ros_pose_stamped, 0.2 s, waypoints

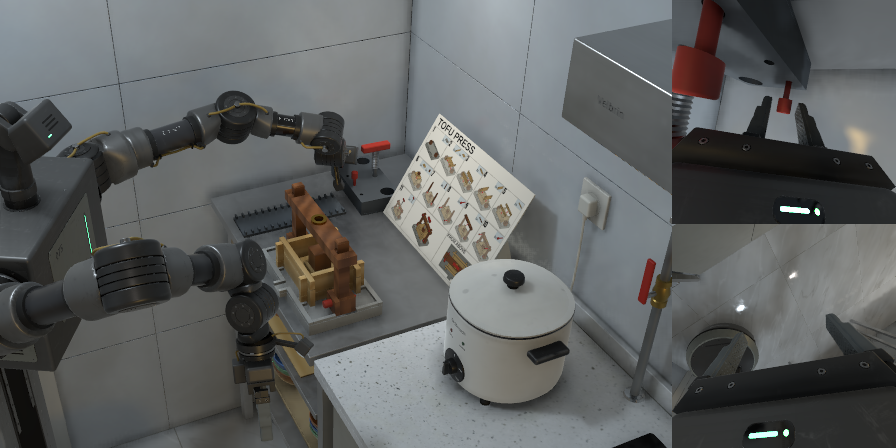R 548 -266 137, 11 -31 -94, 23 -92 33, 110. L 591 768 79, 6 84 -54, -100 7 0, 34. Base. Camera 777 -1365 1316, -8 82 -56, 100 9 0
right_pose: {position: {x: 0.5476, y: -0.2658, z: 0.1371}, orientation: {x: 0.978, y: 0.125, z: 0.033, w: 0.163}}
right_gripper: {position: 0.1100}
left_pose: {position: {x: 0.5913, y: 0.7677, z: 0.0793}, orientation: {x: -0.597, y: 0.641, z: 0.330, w: 0.351}}
left_gripper: {position: 0.0338}
base: {forward: 0.0000, left: 0.0000, turn_left: 0.000}

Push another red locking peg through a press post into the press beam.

right_pose: {position: {x: 0.5476, y: -0.2660, z: 0.1371}, orientation: {x: 0.978, y: 0.125, z: 0.033, w: 0.163}}
left_pose: {position: {x: 0.5917, y: 0.7671, z: 0.0799}, orientation: {x: -0.597, y: 0.641, z: 0.330, w: 0.351}}
left_gripper: {position: 0.0077}
